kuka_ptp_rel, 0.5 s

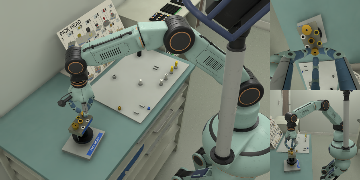R joints -51 38 65 -7 71 79, 383 471 170, 0 1 -100, 90 -44 0, 24, tips 0 -20 146, 18 10 146, -15 11 145. Torso joints 258. Base. Camera -285 889 1041, 49 -52 -70, -72 -69 1

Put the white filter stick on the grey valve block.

PTP_REL {A1 6.58, A2 -8.98, A3 16.01, A4 0.45, A5 -7.92, A6 -11.33}
GRIP(28.1)
SET_thumb({thumb_x 0.0, thumb_y -2.3, thumb_z 1.0})
SET_index({index_x 1.0, index_y 0.8, index_z 0.0})
SET_middle({middle_x -3.6, middle_y 1.3, middle_z 0.7})
